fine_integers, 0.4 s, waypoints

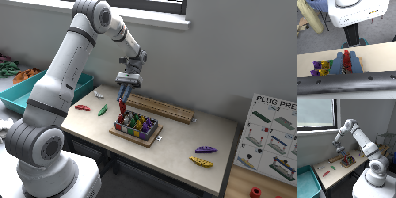R 451 -73 157, -84 4 -54, 14 98 -13, 17. Base. Camera -243 -420 688, 78 25 -57, 31 -95 0
45128,-7292,15721,-2275,-21299,625,1683,0,0,0

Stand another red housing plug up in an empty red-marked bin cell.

45623,-7399,13830,-2302,-20765,795,1110,16,0,0
